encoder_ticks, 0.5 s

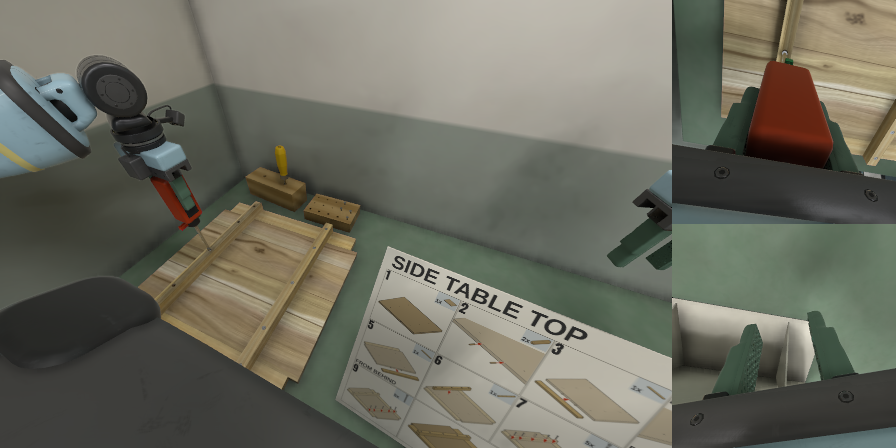R joints 134 43 -95 91 -77 96 -152, 540 -251 265, 1 0 -100, 34 -94 0, 40. L joints 133 86 -96 109 95 -100 23, 402 490 210, 0 0 -100, 0 -100 0, 42. Torso joints 409. Base. Head 25 45. Camera 185 34 528, 64 30 -71, 42 -91 0
3575,2540,966,3088,1169,3145,323,40,3559,3029,960,3287,3128,911,2313,42,409,0,0,2048,2334,2559

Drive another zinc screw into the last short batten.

3575,2536,966,3083,1169,3145,323,40,3548,3031,953,3288,3119,928,2308,32,409,0,0,2048,2332,2560
